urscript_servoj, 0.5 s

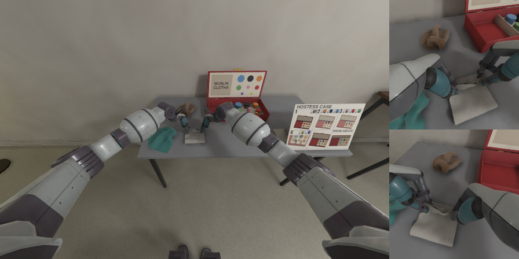R joints 54 29 -52 81 54 -64 49, 743 -56 41, -30 43 -85, 94 0 -34, 0, tips 21 55 153, 24 76 155, 9 55 82. L joints 58 30 -60 78 59 -60 51, 752 47 37, -31 -45 -84, -94 -1 35, 0, tips 21 -44 155, 25 -64 155, 8 -56 79. Torso joints 554. Base. Head 0 48. Camera 127 0 732, 67 0 -74, 0 -100 0
servoj([0.9369, 0.5007, -0.9133, 1.4084, 0.9386, -1.1251, 0.8557]) # right
rq_move(255) # right
set_thumb([0.021, 0.055, 0.153]) # right
set_index([0.024, 0.076, 0.155]) # right
set_middle([0.009, 0.055, 0.082]) # right
servoj([1.0166, 0.5163, -1.0437, 1.3628, 1.0213, -1.0478, 0.8978]) # left
rq_move(255) # left
set_thumb([0.021, -0.044, 0.155]) # left
set_index([0.025, -0.064, 0.155]) # left
set_middle([0.008, -0.056, 0.079]) # left
set_torso([0.554])
set_base([0.000, 0.000, 0.0000])
set_head([0.0004, 0.8366])

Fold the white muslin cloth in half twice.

servoj([0.9584, 0.4807, -0.9121, 1.3555, 0.9752, -1.1532, 0.8299]) # right
rq_move(254) # right
set_thumb([0.022, 0.060, 0.151]) # right
set_index([0.024, 0.072, 0.154]) # right
set_middle([0.009, 0.055, 0.081]) # right
servoj([1.0332, 0.4938, -1.0403, 1.3069, 1.0611, -1.0735, 0.8652]) # left
set_thumb([0.022, -0.057, 0.151]) # left
set_index([0.026, -0.054, 0.151]) # left
set_middle([0.009, -0.056, 0.079]) # left
set_base([0.000, 0.000, 0.0001])
set_head([0.0020, 0.8364])
